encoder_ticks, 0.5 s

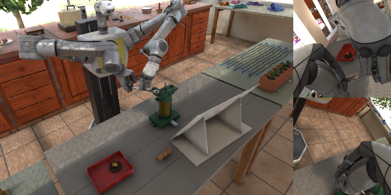R joints 109 73 -93 115 145 -58 -73, 522 -153 202, 15 8 -99, -49 87 0, 0, tips 18 45 132, 25 57 134, 6 56 133, -11 44 67. L joints 118 44 -104 112 94 -20 45, 588 -110 216, -10 -22 -97, -57 81 -13, 0, tips 18 -38 123, 20 -61 124, 7 -48 68, -11 -46 60. Torso joints 596. Base. Camera 1269 -652 765, -63 53 -57, 65 76 -3
3290,2880,992,3361,3699,1386,1215,0,18,45,132,25,57,134,6,56,133,-11,44,67,3390,2550,864,3318,3117,1822,2558,0,18,-38,123,20,-61,124,7,-48,68,-11,-46,60,596,0,0,2048

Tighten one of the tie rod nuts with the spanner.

3291,2880,992,3362,3699,1386,1215,5,17,39,135,25,61,136,6,61,136,-11,43,70,3390,2548,863,3317,3114,1823,2561,3,18,-37,123,20,-64,124,7,-48,68,-11,-46,60,596,0,0,2048
